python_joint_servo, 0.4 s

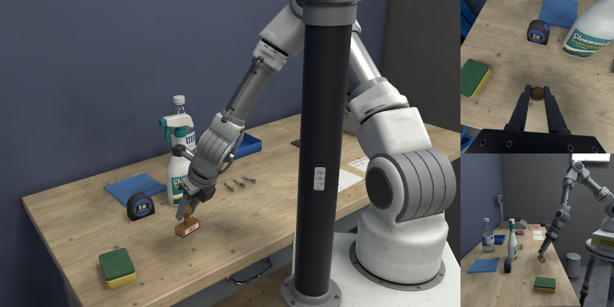R joints -26 44 41 124 63 -28 108, 278 434 87, 28 40 -87, 82 -58 0, 26. Torso joints 420. Camera -586 169 654, 90 15 -42, 16 -99 -3
arm.servo_j([-0.453, 0.776, 0.717, 2.170, 1.105, -0.495, 1.887])
arm.gripper.move(0.026)
torso.move(0.420)

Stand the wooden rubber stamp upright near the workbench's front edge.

arm.servo_j([-0.534, 0.890, 0.734, 2.152, 1.017, -0.607, 1.985])
arm.gripper.move(0.000)
